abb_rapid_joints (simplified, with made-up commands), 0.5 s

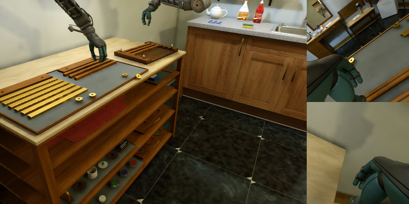R joints -31 16 3 126 11 -58 8, 364 -291 974, 0 0 -100, 100 0 0, 26, tips 15 27 124, 24 67 125, 6 67 125, -10 40 66. L joints -6 76 -64 119 -111 61 56, 46 328 891, -1 0 -100, 95 30 -1, 26, tips 15 -26 124, 24 -67 125, 6 -67 125, -10 -40 66. Torso joints 579. Base. Camera -983 887 1295, 62 -60 -50, -67 -74 5
T_ROB_R: MoveAbsJ [-30.6,16.2,3.4,125.8,11.1,-57.8,7.9], v10, fine, tool0;
T_ROB_R: g_MoveTo 25.6;
T_ROB_R: Set_thumb [15.4,26.6,124.2];
T_ROB_R: Set_index [23.6,66.8,125.5];
T_ROB_R: Set_middle [6.0,67.5,125.0];
T_ROB_R: Set_ring [-10.1,40.0,66.2];
T_ROB_L: MoveAbsJ [-6.5,75.9,-64.5,119.2,-110.9,60.7,56.1], v10, fine, tool0;
T_ROB_L: g_MoveTo 26.3;
T_ROB_L: Set_thumb [15.0,-25.8,124.3];
T_ROB_L: Set_index [23.6,-67.3,125.2];
T_ROB_L: Set_middle [6.3,-66.9,125.2];
T_ROB_L: Set_ring [-10.1,-40.5,66.1];
Set_torso [579.2];
Set_base [0.0,0.0,0.0];

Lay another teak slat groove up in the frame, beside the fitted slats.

T_ROB_R: MoveAbsJ [-30.7,16.2,3.4,125.8,11.0,-57.9,7.9], v10, fine, tool0;
T_ROB_R: g_MoveTo 26.0;
T_ROB_R: Set_index [23.7,67.0,125.5];
T_ROB_R: Set_middle [6.0,66.8,125.5];
T_ROB_R: Set_ring [-10.1,39.9,65.6];
T_ROB_L: MoveAbsJ [-7.0,75.0,-64.9,114.6,-109.9,59.3,52.5], v60, fine, tool0;
T_ROB_L: Set_thumb [15.2,-25.2,124.3];
T_ROB_L: Set_index [23.6,-67.4,125.1];
T_ROB_L: Set_middle [6.3,-67.1,125.3];
T_ROB_L: Set_ring [-10.1,-40.4,66.2];
Set_base [0.1,-0.1,0.0];
